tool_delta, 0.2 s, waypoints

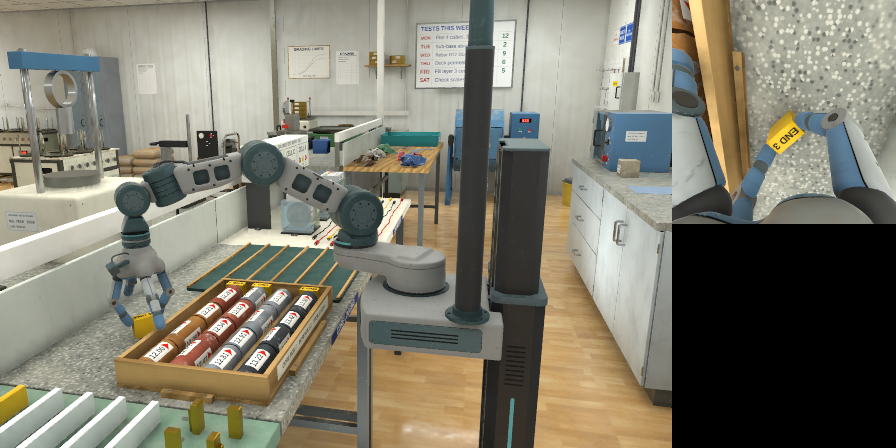R -434 488 1157, 1 100 -3, -56 4 83, 160, tips 0 -126 136, 33 0 160, 0 128 134, -28 0 158. Base. Camera 537, 0 24 97, 100 1 0

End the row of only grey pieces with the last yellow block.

R500499485t500500500i489500497m500500500r513500495 B500500500
